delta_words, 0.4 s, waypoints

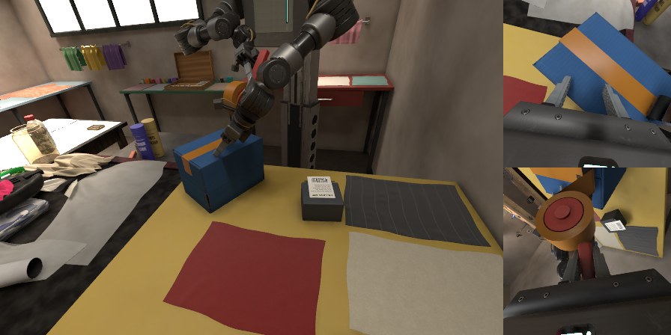R -10 197 872, 12 58 -81, 57 63 53, 22. L -129 357 680, -62 76 19, 29 0 96, 60. Base. Camera 1366, -4 54 84, 100 8 0

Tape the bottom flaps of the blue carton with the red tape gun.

R right 18 down 9 away 15 tipnear 3 tipleft 3 close 21 L right 3 down 8 away 2 tipaway 1 tipright 1 B500500500
